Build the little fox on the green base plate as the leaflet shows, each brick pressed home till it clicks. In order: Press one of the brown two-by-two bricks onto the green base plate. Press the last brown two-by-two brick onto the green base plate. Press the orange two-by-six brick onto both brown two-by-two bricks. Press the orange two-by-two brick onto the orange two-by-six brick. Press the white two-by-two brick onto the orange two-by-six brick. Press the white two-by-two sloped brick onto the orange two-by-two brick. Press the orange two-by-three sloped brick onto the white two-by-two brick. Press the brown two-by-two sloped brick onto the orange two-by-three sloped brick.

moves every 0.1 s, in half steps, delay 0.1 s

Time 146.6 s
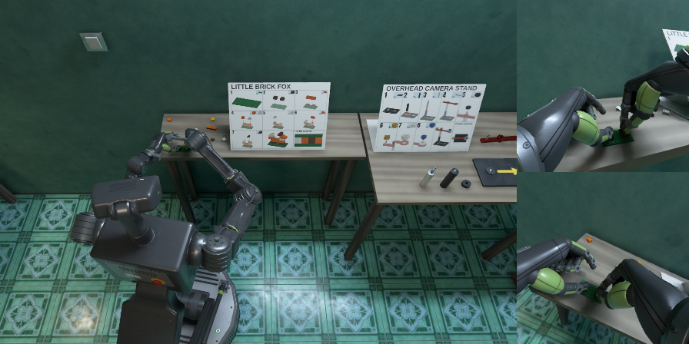C558 R423825495468595503498496600000t515543623i517553626m506544566r490541558l478542552e492816425 L412825500565563542511547412016t516475624i515431626m506457574r490460566l479461559e353856409

R513480500499500507500i499511500m500500503 L503498500
R534488502496498520500m500500502r500500502 L501490498e490494509
R545504506494498532500m500500502r500500502l500500502 L498482499e482490516
R537520505493498536500 L496476499e479486519
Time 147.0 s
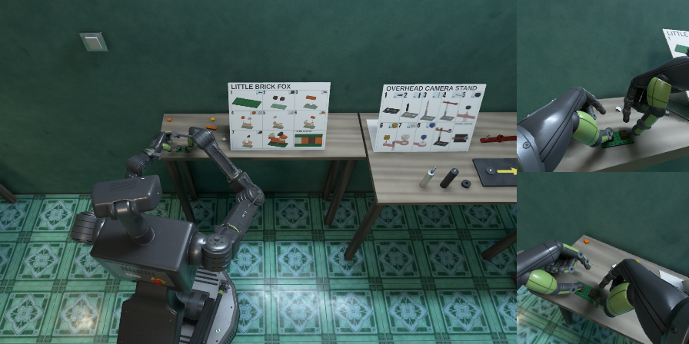C558 R428823496457590500497499600010t515529624i516565626m506543573r490541564l479540557e496818422 L412824500565564542511547412019t513478625i515431626m506457574r490460566l479461559e351855410

R519526503495500535500r500500502l500500502 L498464506497504500500t501499500e482478537
R500524500495500535500 L507452519487510500500t502496500e492460566
R490516500495500527500l500500501 L526446537480514499500t503496500e514444590
L552448553479516501500e539434597
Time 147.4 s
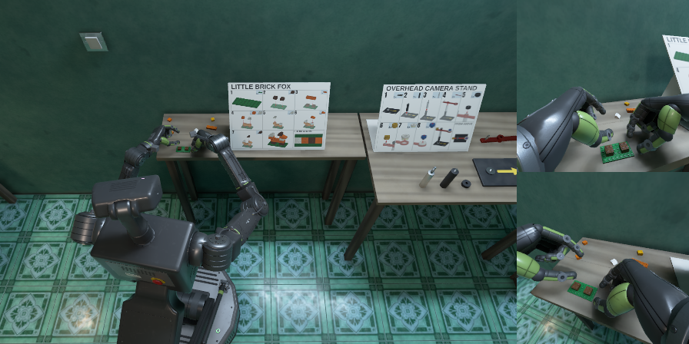C558 R429827496436577496496502600011t515528624i516565626m506543574r490541566l478540559e498826416 L414815504567566533506539408017t514476625i515431626m506457574r490460566l479461559e350847423

Rl500499501 L570464563479518503500e548428589
L579486568479518503500e536422579
R500498497 L577512567479516503500e520424566
L568536559479514503500e518434551
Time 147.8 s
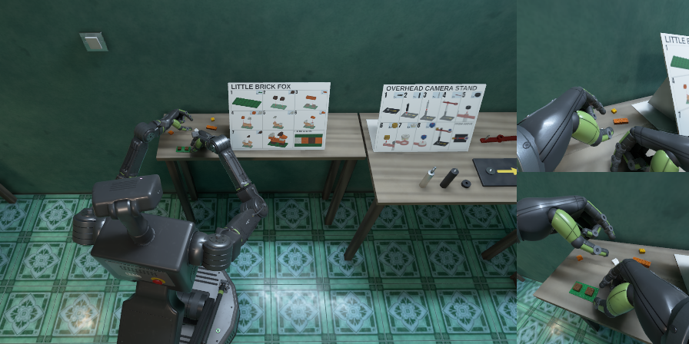C558 R429828497436576496497502600011t515528624i516565626m506543574r490541566l478539559e498826416 L428811516569571515494526403017t515475625i515431626m506457574r490460566l479461559e357835437

L554546548479514503500e516440540
L543546536479516503500e523448532
L531540526481516505500
L521532515479516506500
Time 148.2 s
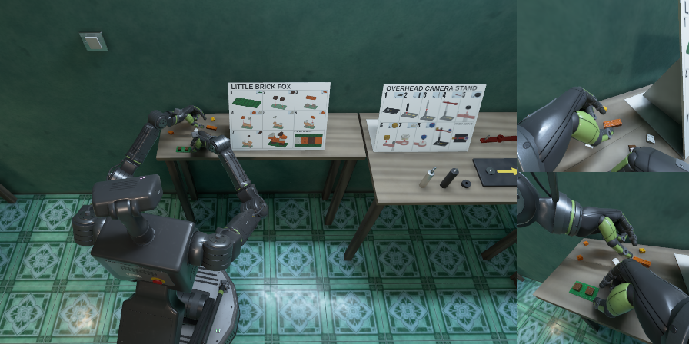C558 R429828496436576496497502600011t515528624i516565626m506543574r490541566l478539560e498826416 L439821525567574495482509402017t515475625i515431626m506457574r490460566l479461559e361821447

L513518506485512506500
L504506501
hold
L498498499500500500500
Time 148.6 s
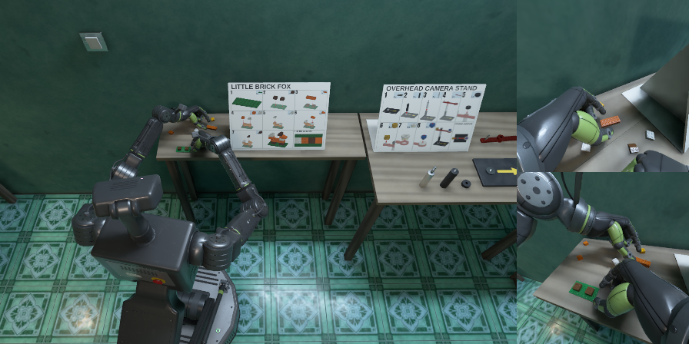C558 R429828496436576496497502600011t515528624i516565626m506543574r490541566l478539560e498826416 L441825526564575483475500403017t515475625i515431626m506457574r490460566l479461559e366815450

hold
hold
R494498495502504501500 L506504499
R482498490503512503500 L512512502501498498500
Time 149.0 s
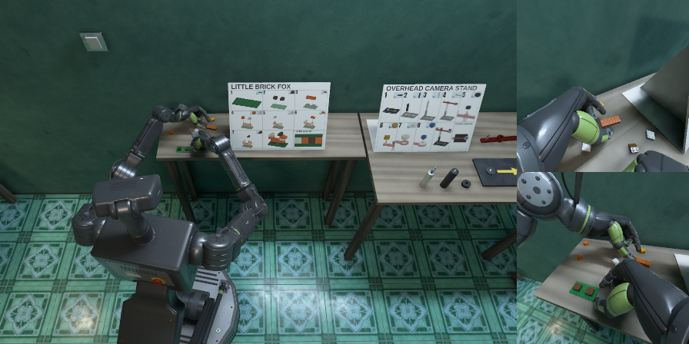C558 R429828496436576497497502600011t515528624i516565626m506543574r490541566l478539560e498826416 L441825527564575483475500403017t515475625i515431626m506457574r490460566l479461559e366815450

R481498489503512503500 L517520501501496498500
L518524497
R497500497 L517518496
R498502499 L508510496
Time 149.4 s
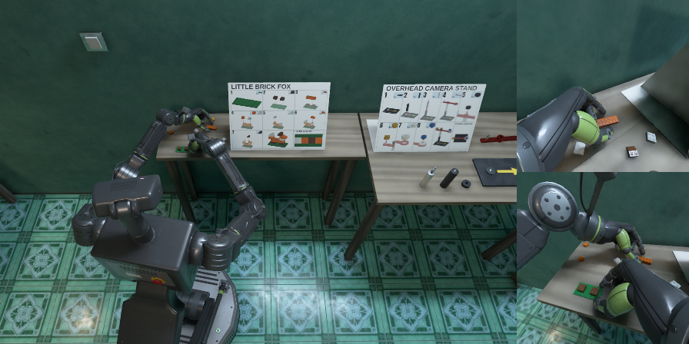C558 R426828495434575502503500600011t515528624i516565626m506543574r490541566l478539560e497828415 L445829527565574484477500403017t515475625i515431626m506457574r490460566l479461559e369816449

R500504497
R500504497 L498502499
Ri499500500 L498504499
Lt499500499
R498504499 Lt498500499
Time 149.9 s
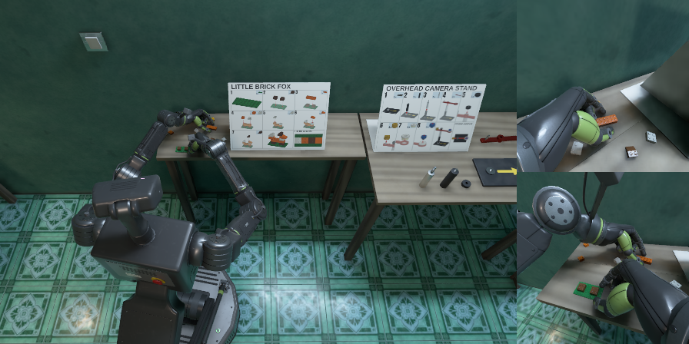C558 R426828495434575502503500600011t515529624i515565626m506543574r490541566l478539560e497829415 L446830527565574485477500403016t517475625i515431626m506457574r490460566l479461559e369817449

hold
Lt497499500
Ri499501499 Li499500500
Lt499498499i500504499
Lt499493498i500509498m500500498r500500498l500500499
Lt500487497i502513497m500500497r500500497l500500497
Rt499503499i500498500 L496490499500498500500t500488498i502512497m500500497
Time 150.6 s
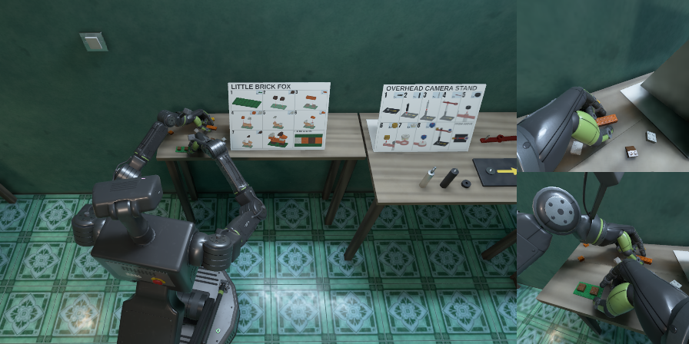C558 R426828495434575502503500600011t516528624i515566625m506543574r490541566l478539560e497829415 L446831527565574485477500403010t516471623i516437624m506457573r490460565l479461558e369817449

Rt500507498i501494499m500500498r500500498l501500498 L488472498500496500500t500491498i501508498m500500497r500500497l501499498
Rm500500497r500500497 L467460496501494498500t500496499i500504499m500500497r500500497l501499498
Rm500500497l501500497 L438460490503494500500t500499500i499500500m500500497l501499498
Rt499505499m500500497r500500497 L415472484502494501500i500501500m500500497r500500497l500500498
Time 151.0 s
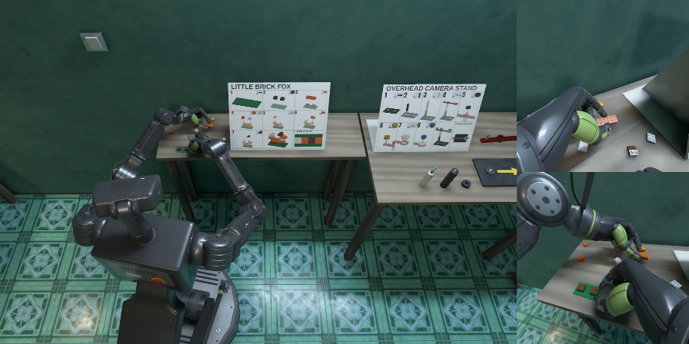C558 R426828495434575502503500600007t516531623i516563625m506543572r490540564l479539558e497829415 L441825526566574487480501402004t516467623i516440624m506456569r490460561l479460555e367817449

Rt499505499i500496499m500500497l500501498 L405484476500494500500m500500497l500500498
Rt500506499i501495499m500500497r500500497l500501498 L404492465501494498500t501496499i501504499m500500497r500499498l500500498
Rm500500497l500500498 L411494454501494498500t501495499i501505499r500499498l500499498
Rt499504499i500497499m500500497r499500497l500501498 L415494445500494500500t501493498i501506498m500499498
